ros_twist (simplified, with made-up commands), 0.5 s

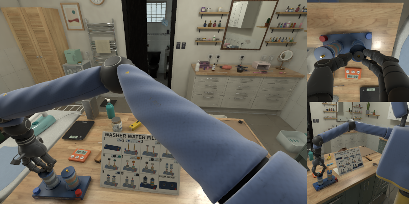R 684 382 160, 0 0 -100, 39 92 0, 28, tips 0 -27 176, 15 24 178, -15 22 178. Base. Camera 146 -23 781, 83 -22 -51, -25 -97 0

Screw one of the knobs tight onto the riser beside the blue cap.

twist: {linear: {x: 0.002, y: 0.001, z: 0.002}, angular: {x: -0.01, y: -0.02, z: 1.91}}
gripper: {position: 0.037}
thumb: {thumb_x: 0.000, thumb_y: -0.001, thumb_z: 0.000}
index: {index_x: 0.000, index_y: 0.009, index_z: 0.000}
middle: {middle_x: 0.000, middle_y: 0.006, middle_z: 0.000}
cmd_vel: {linear: {x: 0.000, y: 0.000}, angular: {z: 0.000}}
